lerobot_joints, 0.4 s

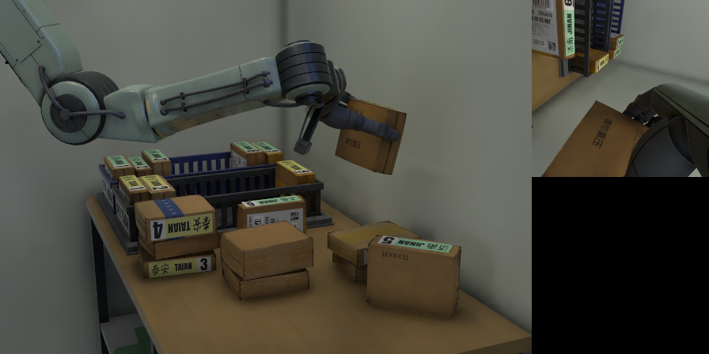R joints 40 28 78 66 -86 -143, 709 -247 265, 89 -3 -46, 4 100 1, 115, tips 19 -16 144, 27 130 146, 5 128 148, -16 128 144. Torso joints 707. Base. Camera -23 -1221 521, 46 84 -27, 88 -48 -1
{"j1.pos": 40.3, "j2.pos": 28.1, "j3.pos": 78.4, "j4.pos": 66.5, "j5.pos": -85.8, "j6.pos": -142.7, "grip.pos": 100, "thumb_x.pos": 18.9, "thumb_y.pos": -16.4, "thumb_z.pos": 144.2, "index_x.pos": 27.4, "index_y.pos": 129.6, "index_z.pos": 146.2, "middle_x.pos": 5.4, "middle_y.pos": 127.8, "middle_z.pos": 148.4, "ring_x.pos": -15.9, "ring_y.pos": 127.8, "ring_z.pos": 144.1, "t1.pos": 706.9, "forward.pos": 0.0, "left.pos": 0.0, "turn_left.pos": 0.0}

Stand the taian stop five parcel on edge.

{"j1.pos": 41.3, "j2.pos": 35.0, "j3.pos": 59.4, "j4.pos": 74.4, "j5.pos": -89.2, "j6.pos": -163.1, "grip.pos": 97, "thumb_x.pos": 16.3, "thumb_y.pos": -8.7, "thumb_z.pos": 145.7, "index_x.pos": 27.1, "index_y.pos": 122.4, "index_z.pos": 148.5, "middle_x.pos": 5.1, "middle_y.pos": 120.8, "middle_z.pos": 149.3, "ring_x.pos": -16.2, "ring_y.pos": 123.7, "ring_z.pos": 145.4, "t1.pos": 707.0, "forward.pos": 0.0, "left.pos": 0.0, "turn_left.pos": 0.0}
